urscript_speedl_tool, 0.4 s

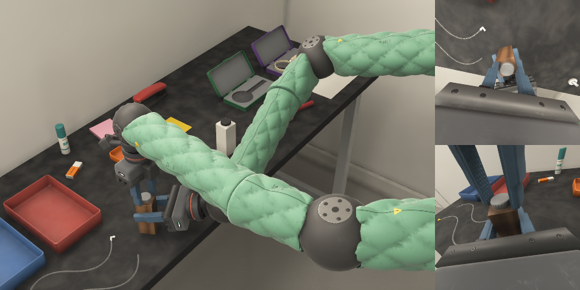R -206 924 898, -97 21 14, 14 0 99, 40. L -193 872 897, 0 100 0, 61 0 79, 37. Camera 986, -2 63 78, 100 3 0

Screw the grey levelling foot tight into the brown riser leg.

speedl(in_tool([0.000, 0.000, 0.000, 0.00, 0.00, 0.00]), a=5) # right
rq_move(186) # right
speedl(in_tool([0.001, -0.002, 0.001, 0.00, 0.00, -0.25]), a=5) # left
rq_move(170) # left
